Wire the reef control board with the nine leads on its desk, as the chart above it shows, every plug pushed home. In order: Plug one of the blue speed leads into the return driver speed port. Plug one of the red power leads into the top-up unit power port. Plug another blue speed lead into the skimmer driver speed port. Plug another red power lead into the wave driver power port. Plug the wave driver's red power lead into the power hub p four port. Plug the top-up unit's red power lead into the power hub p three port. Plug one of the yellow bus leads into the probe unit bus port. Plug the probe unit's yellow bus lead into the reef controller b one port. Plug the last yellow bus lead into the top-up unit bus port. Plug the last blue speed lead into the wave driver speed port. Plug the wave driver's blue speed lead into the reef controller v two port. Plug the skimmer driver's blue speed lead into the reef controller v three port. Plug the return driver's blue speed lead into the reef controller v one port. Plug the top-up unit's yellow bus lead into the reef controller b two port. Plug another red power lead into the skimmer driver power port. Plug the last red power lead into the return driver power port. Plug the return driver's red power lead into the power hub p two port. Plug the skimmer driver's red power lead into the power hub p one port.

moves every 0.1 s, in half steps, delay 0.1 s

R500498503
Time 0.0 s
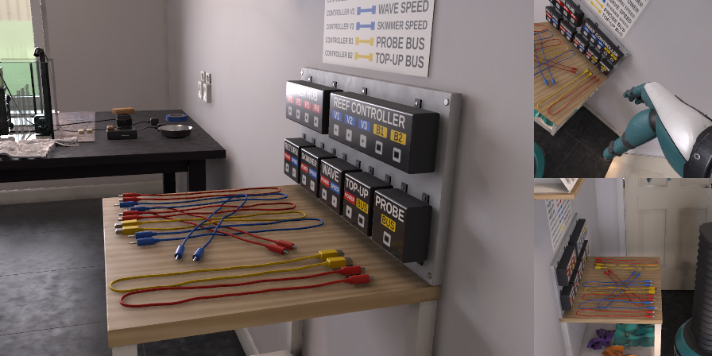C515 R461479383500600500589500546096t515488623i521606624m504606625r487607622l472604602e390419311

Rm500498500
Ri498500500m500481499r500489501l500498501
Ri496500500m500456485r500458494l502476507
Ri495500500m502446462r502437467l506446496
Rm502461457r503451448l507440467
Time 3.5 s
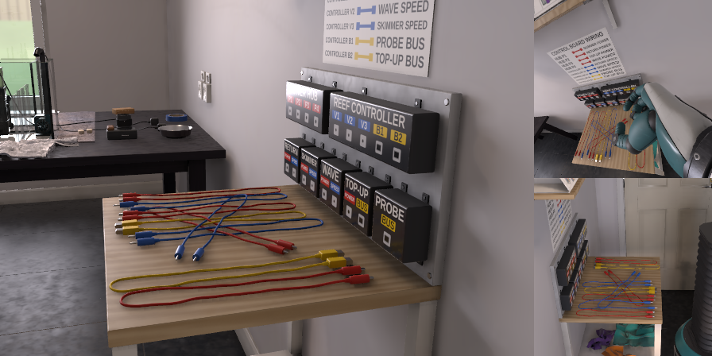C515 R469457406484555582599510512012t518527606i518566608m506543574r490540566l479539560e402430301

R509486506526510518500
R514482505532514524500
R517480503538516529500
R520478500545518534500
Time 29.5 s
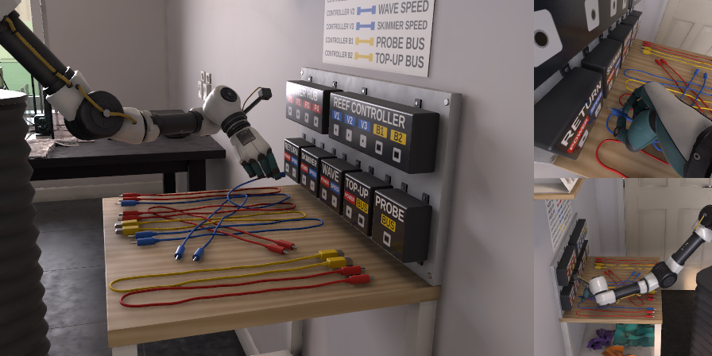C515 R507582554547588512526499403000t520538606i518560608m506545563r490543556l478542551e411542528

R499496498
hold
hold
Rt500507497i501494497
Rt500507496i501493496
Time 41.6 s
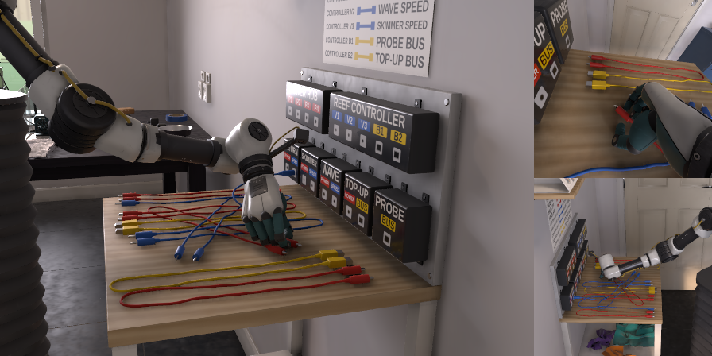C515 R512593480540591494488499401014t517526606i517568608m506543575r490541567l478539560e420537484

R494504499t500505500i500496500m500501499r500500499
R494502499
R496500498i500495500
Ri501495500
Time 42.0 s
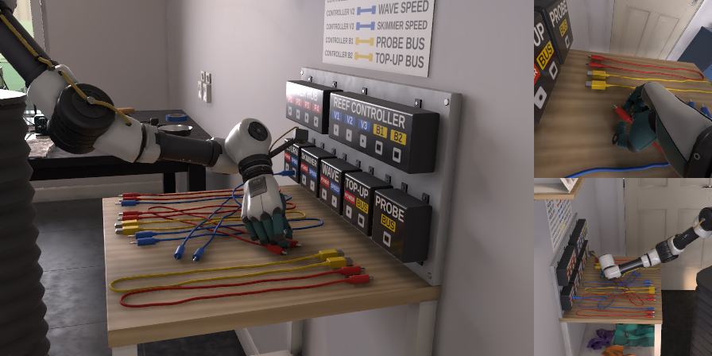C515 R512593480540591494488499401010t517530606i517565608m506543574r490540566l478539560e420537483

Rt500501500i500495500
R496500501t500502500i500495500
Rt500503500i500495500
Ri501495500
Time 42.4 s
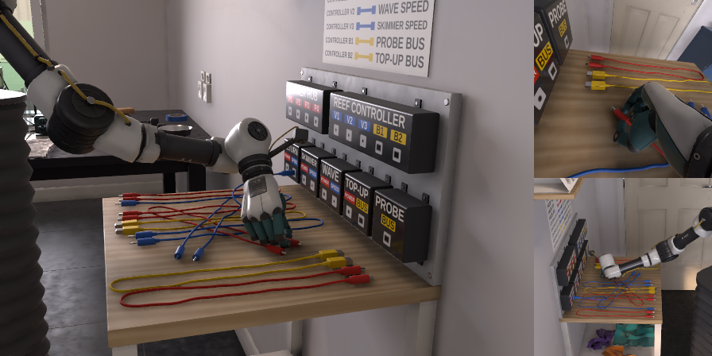C515 R512593480540591494487500401005t517532606i518560608m506543574r490540566l478539560e420537483

R497496500t501504498i501495497r500500499l501500499
R497486500t501510495i502489493m500500497r500500497l501500497
R496474501t502516492i503485490
R494462502500500500500t502511494i503488493m500500497r500500497l501500497
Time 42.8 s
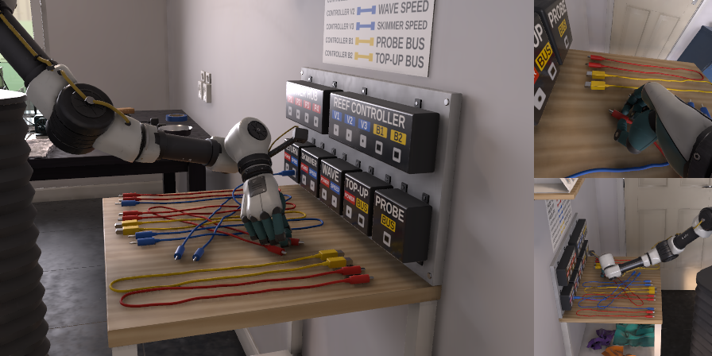C515 R512593480540591495487500401001t517534606i518557608m506544573r490540565l479539558e420537482

R488454501t502506497i502493497m500500497r500500497
R486446501m500500497r500500497l501500498
R485450503t501507497i501493496m500500497r500500497l500500498
R491470501t501509496i501491495m500500497r500500497l500500498
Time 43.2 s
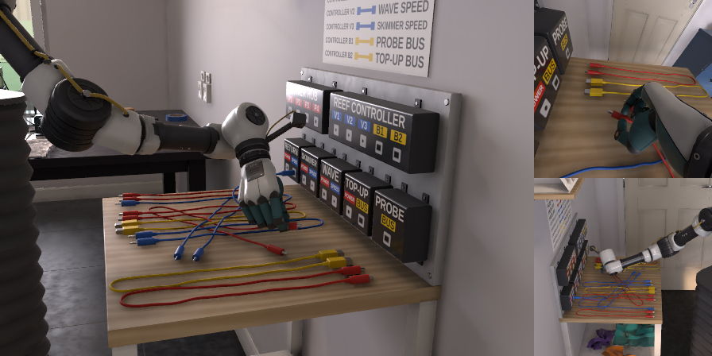C515 R511586480541591495487500401001t517534606i519556608m506544569r490540562l479539555e420533476

R496488501t501508496i501492495m500500497l500500498
Rt501506497i501493496m500500497r500501498l500501498
Rm500500497
Rm500501498r500501498l500501499
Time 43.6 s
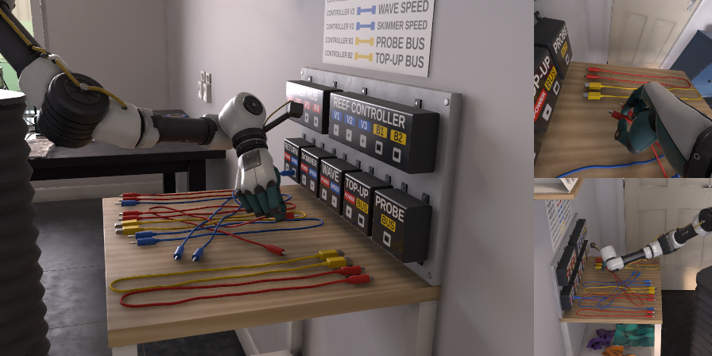C515 R509581480540591495487500401001t517534606i518556608m506544565r490540558l479540552e420531473

Rr499501499l500501499
R500494500500498500500
R506490498500490497500
R512484496500478493500r500502499l500501500
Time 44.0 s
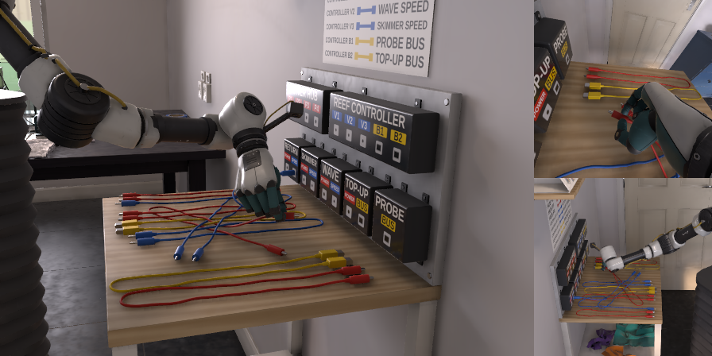C515 R510581480540591495488500401001t517534606i518556608m506545563r490542557l478541551e420531473

R521476495500468490500
R530470498500460490500
R540466501501458492500t501507497
R548472505501460494500t502508496i502492495
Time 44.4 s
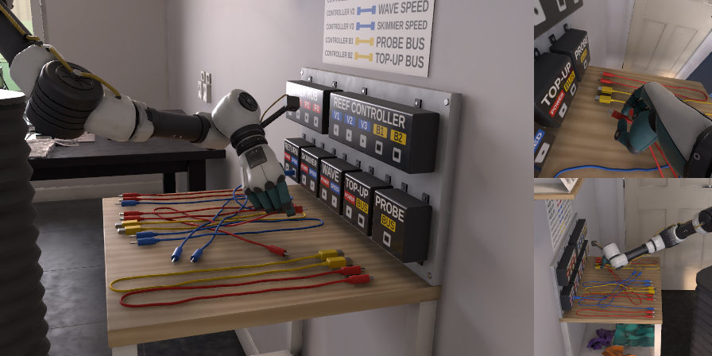C515 R514578480546589504508500400001t517534606i518556608m506545563r490543556l478542551e420525463

R560494508502468496500t502509495i502491494
R561522510500478497500t501511494i502489493
R549538516500488497500t502512493i502488492
R530534518t502514492i503487491
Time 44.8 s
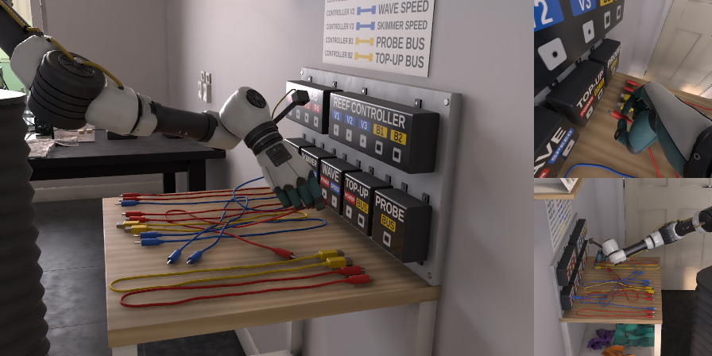C515 R526577481546588515530500405001t517534606i518556608m506545563r490543556l478542551e422524465

R512518513t502515492i503486491
R499504506498500501500t502514492
R496498501500500500500t502509495i502490494m500501499
Rt501506497i501493496
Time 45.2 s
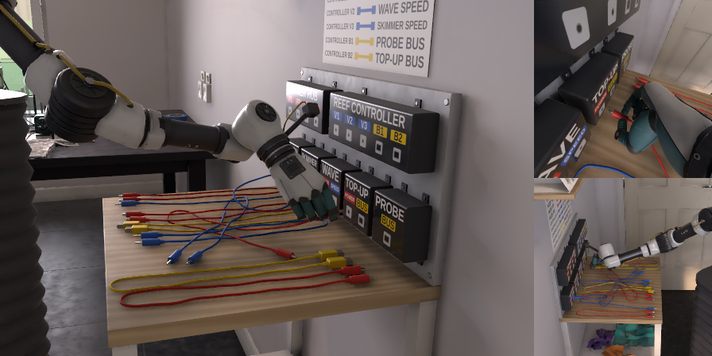C515 R530581483546587516532500405001t517535606i518556608m506545563r490543556l478542551e423529474

hold
hold
R501498502
R508502504497496500500
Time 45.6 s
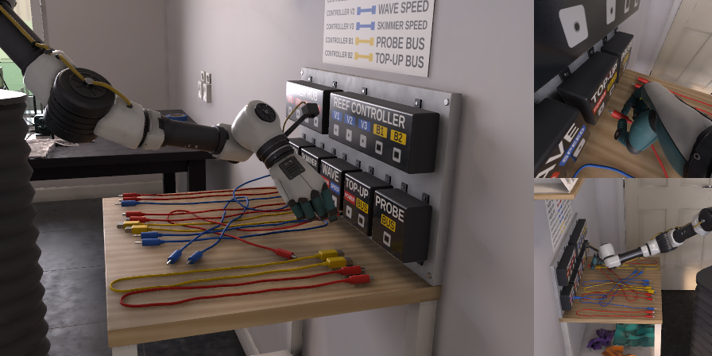C515 R530582483546587516532500405002t517534606i518556608m506546562r490543556l478542551e423529474

R515502507
R516498505500498500500
R512492506
R505490506
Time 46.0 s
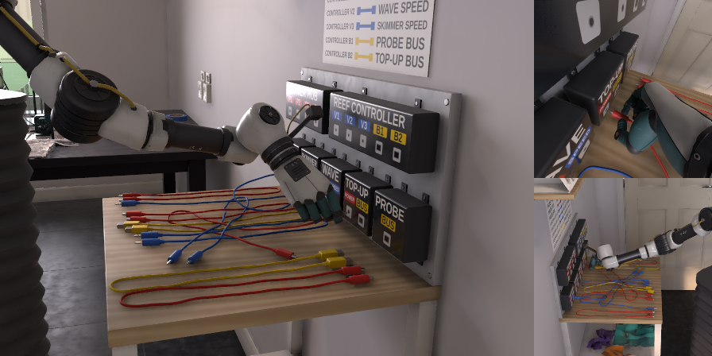C515 R533583484546588516534499406002t517534606i518556608m506546562r490543556l478542551e424530478

R504490505t501507496m500499501
R504490502t501509495i502491494
Rt502510495i502489493
R502492503t503512494i503488492
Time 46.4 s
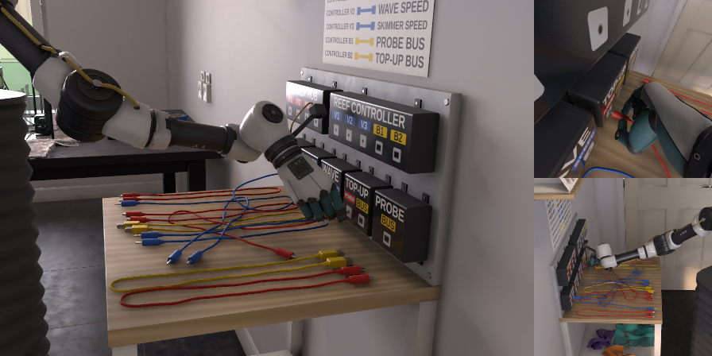C515 R534582485546588516534500406001t516535606i518557608m506545563r490543556l478542551e425530480

Rt503513493i503486491
Rt503514492i503486490
hold
hold
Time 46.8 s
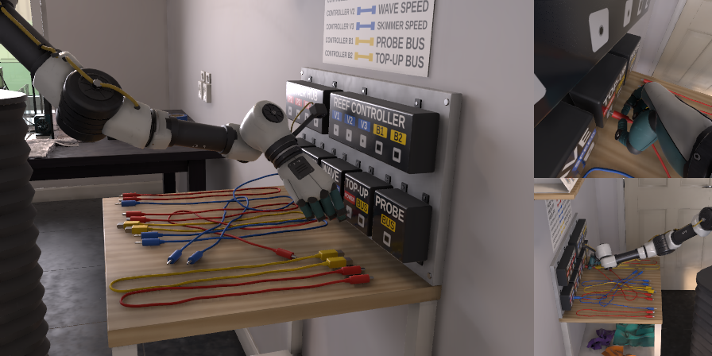C515 R534582485546588516534500406001t516535606i519556608m506545563r490543556l478542551e425530480

R505488506t503517490i503483488
R507484510t504523485i504478482
R511484512t505524484i505477481
R514486512t506525484i506476481
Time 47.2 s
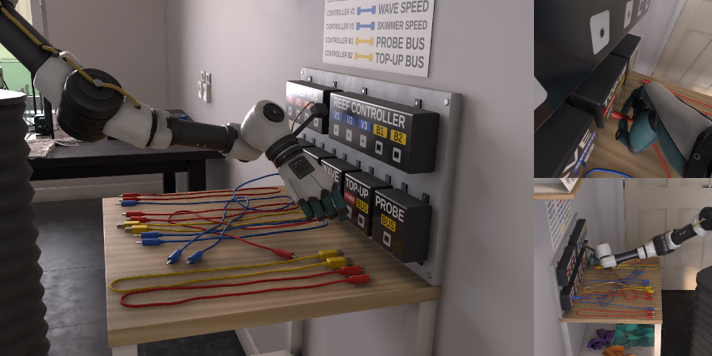C515 R534582484545588516533500406001t516535606i519557608m506545563r490543556l478542551e425530480

R517488513
R519488513
hold
hold
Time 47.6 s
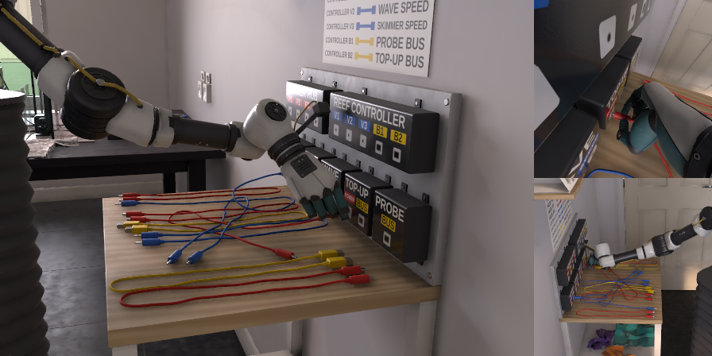C515 R535581485545588516533500406000t514536606i518557609m506545563r490543556l478542551e426530483

R508490507
R501490504
R499492506
hold
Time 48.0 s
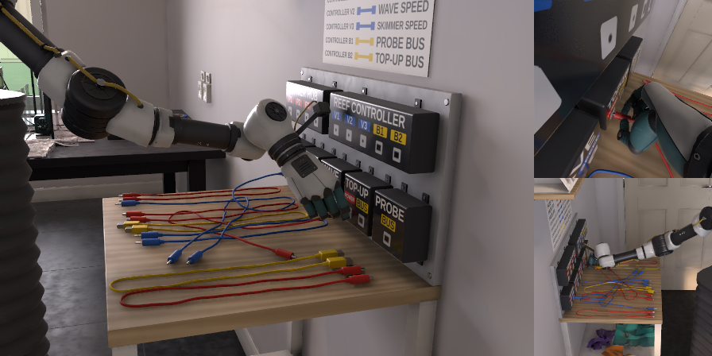C515 R535581485545588516533500406000t514536606i518557609m506545563r490543556l478542551e426530483

hold
R503490508499506498500
R505490511499512498500
R509490513500510500500
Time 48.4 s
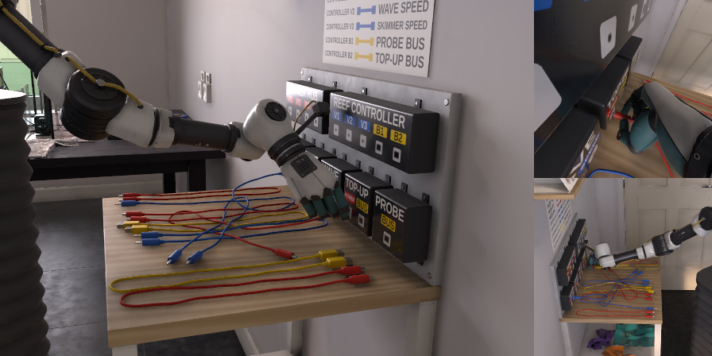C515 R535581485546588516533500406000t514536606i518557609m506545563r490543556l478542551e426530483

R514490512
R518490511
R522490513
hold
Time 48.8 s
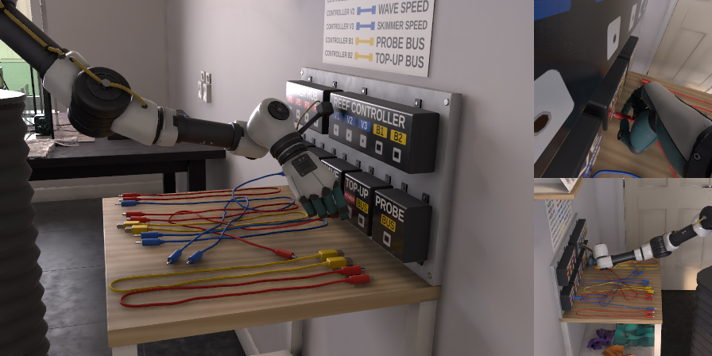C515 R536581485546588513527500404000t513536605i518557609m506545563r490543556l478542551e428530488

hold
R509490509
R504492505
R502492506
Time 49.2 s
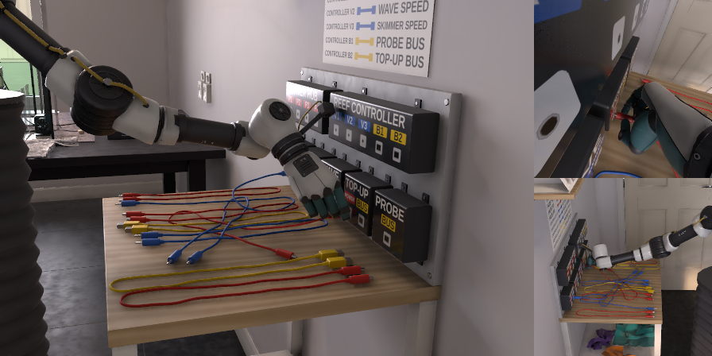C515 R536581485546588513527499404000t512537605i518557609m506545563r490543556l478542551e428530489

hold
hold
hold
R504490509500506497500
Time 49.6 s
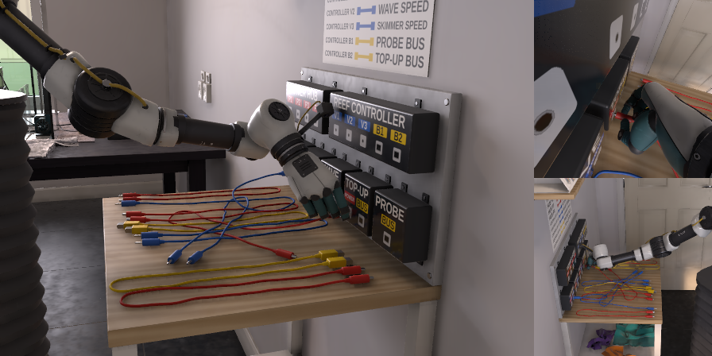C515 R536581485546588513528499404000t513536605i518557609m506545563r490543556l478542551e427530487

R504488509500510497500
R508488511499508498500
R515488511500504500500
R519488513
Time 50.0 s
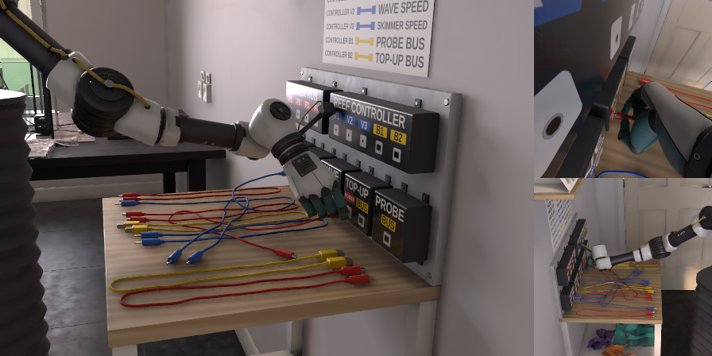C515 R536581485547588511523499403000t512536605i518557609m506545563r490543556l478542551e428530490

R522488513
R521488512
hold
R511490509
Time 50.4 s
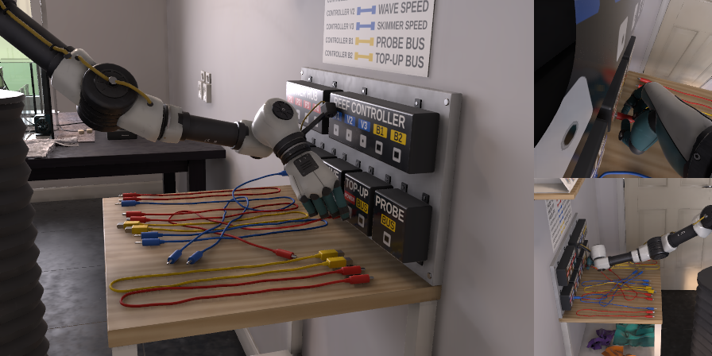C515 R536582485546588510521499402000t511537605i518557609m506545563r490543556l478542551e430529494

R505490506
R504490505
hold
hold
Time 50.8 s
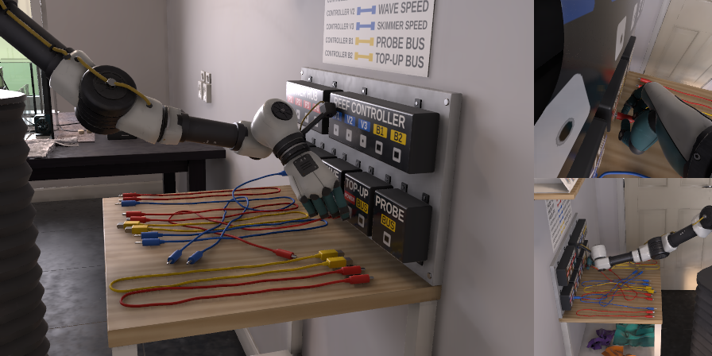C515 R536581485547588510522499402000t511537605i518557609m506545563r490543556l478542551e429530492

hold
Rt507517489i504481487
Rt502505497i501494497
Rt500499500i500501500
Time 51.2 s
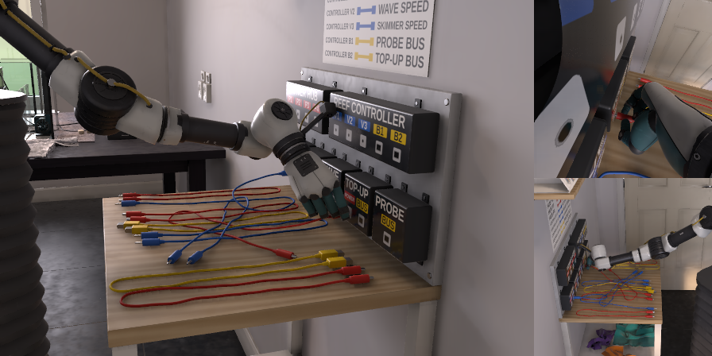C515 R536581485547588510522499402000t512537605i518557609m506545563r490543556l478542551e429530491

Rt500497500i500503500
Rt500494500i499506499
Rt503493502i499506499m500499505r500500503l500500503
Rt505497501m500500506r500498506l501498505
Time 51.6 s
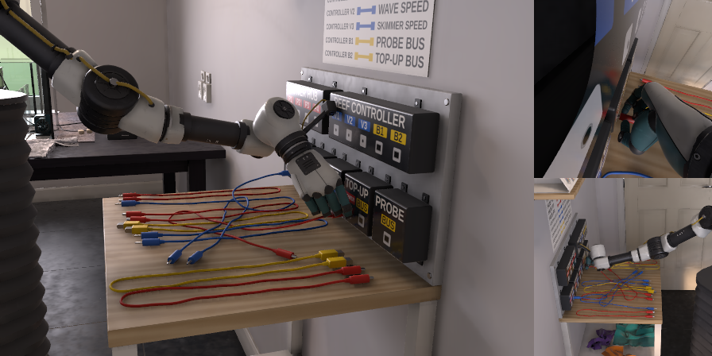C515 R538581486547588510522499403005t511533605i518561609m506545563r490543556l478542551e429529492

Rt505500501i500501500m500500506r500496505l501497506
R494496499i500499500m500500506r500498505l500499503
R492498496502494499500m500499505r500499504l500500502
R485500493502490499500t501500500m500500502r500501503l500500502
